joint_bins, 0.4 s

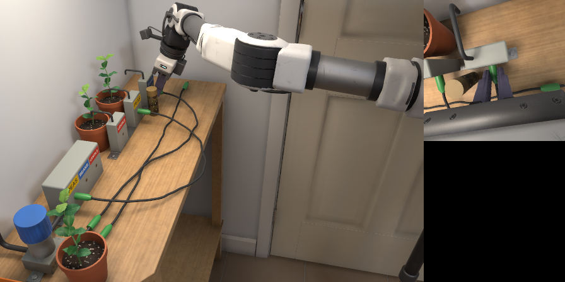R joints -3 95 101 64 101 73 -63, 889 -303 47, 36 2 -93, -2 -100 -3, 13. Torso joints 634. Camera 563 657 626, 14 -78 -60, -98 -18 0

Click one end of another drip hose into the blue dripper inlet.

127 128 128 131 128 128 126 1 128
